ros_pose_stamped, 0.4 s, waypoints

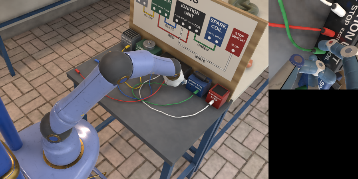R 637 -100 35, 55 19 -81, 84 -13 53, 29, tips 0 27 100, 18 9 146, -17 9 147. Base. Camera -163 -535 910, 52 44 -73, 69 -72 5
pose: {position: {x: 0.6367, y: -0.1004, z: 0.0350}, orientation: {x: 0.697, y: 0.649, z: 0.280, w: 0.122}}
gripper: {position: 0.0285}
thumb: {thumb_x: 0.0000, thumb_y: 0.0274, thumb_z: 0.0996}
index: {index_x: 0.0177, index_y: 0.0089, index_z: 0.1465}
middle: {middle_x: -0.0172, middle_y: 0.0094, middle_z: 0.1465}
base: {forward: 0.0000, left: 0.0000, turn_left: 0.000}

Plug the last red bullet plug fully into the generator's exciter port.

pose: {position: {x: 0.6332, y: -0.1001, z: 0.0448}, orientation: {x: 0.697, y: 0.649, z: 0.280, w: 0.122}}
gripper: {position: 0.0000}
thumb: {thumb_x: 0.0000, thumb_y: -0.0045, thumb_z: 0.1308}
index: {index_x: 0.0076, index_y: 0.0041, index_z: 0.1324}
middle: {middle_x: -0.0069, middle_y: 0.0043, middle_z: 0.1324}
base: {forward: -0.0002, left: 0.0000, turn_left: 0.000}
